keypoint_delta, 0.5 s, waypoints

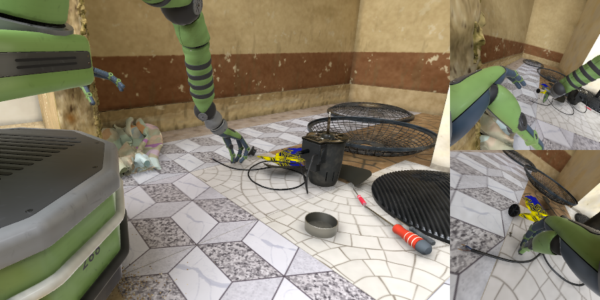R 21 424 1100, 1 100 6, 89 -4 46, 8, tips 21 54 144, 23 71 144, 6 82 144. L -392 146 998, 75 64 -15, -39 24 -89, 118, tips 15 27 141, 23 -110 144, 6 -110 144. Camera 452, 0 33 95, 100 0 0

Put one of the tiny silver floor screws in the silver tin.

R505479308525501505517498500t500501500i500499499m500500500 L500500500500500500500500500
